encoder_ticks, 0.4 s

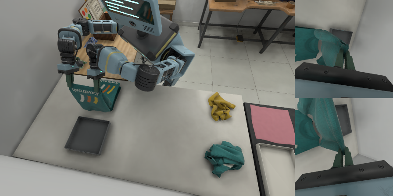R joints 136 22 -83 82 -93 69 -65, 647 -24 1099, 49 38 -78, 62 48 62, 7. L joints 149 17 -96 97 83 -106 23, 547 103 1093, 48 38 -79, 61 50 61, 7. Torso joints 360. Base. Camera 604 643 1741, -31 -42 -86, -77 64 -3
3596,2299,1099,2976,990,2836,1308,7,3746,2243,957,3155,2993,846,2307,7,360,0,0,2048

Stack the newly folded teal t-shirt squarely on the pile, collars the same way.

3546,2332,1076,3033,948,2788,1322,4,3700,2236,927,3200,2962,867,2379,4,360,0,0,2048
